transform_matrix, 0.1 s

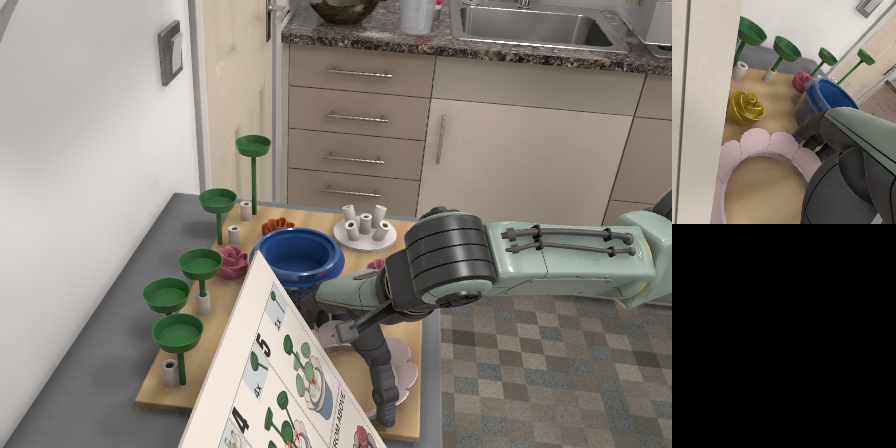R 526 264 35, 0 0 -100, 76 -65 0, 115, tips 20 -29 138, 27 140 139, 5 140 140, -16 137 140. Camera 359 838 603, 27 -81 -52, -94 -34 5
matrix: 0.649 0.761 0.001 0.526 0.761 -0.649 -0.004 0.264 -0.002 0.003 -1.000 0.035; gripper: 0.115; thumb: 0.020 -0.029 0.138; index: 0.027 0.140 0.139; middle: 0.005 0.140 0.140; ring: -0.016 0.137 0.140

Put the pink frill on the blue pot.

matrix: 0.642 0.767 0.001 0.526 0.767 -0.642 -0.004 0.263 -0.002 0.003 -1.000 0.054; thumb: 0.019 -0.025 0.140; index: 0.027 0.134 0.143; middle: 0.005 0.135 0.143; ring: -0.016 0.135 0.140
